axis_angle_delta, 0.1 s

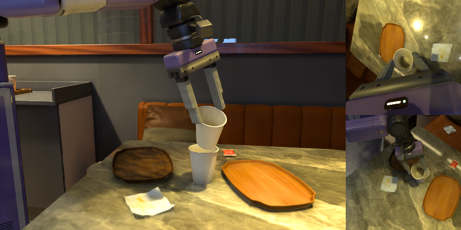R 715 523 194, 9 31 -95, 5 -95 -31, 63. Camera 1173 109 308, -80 56 -20, 57 82 0

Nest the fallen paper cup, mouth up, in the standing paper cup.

position: -1.7 1.1 0.4; rotation: -0.16 -0.73 0.66 9.5; gripper: 6.2
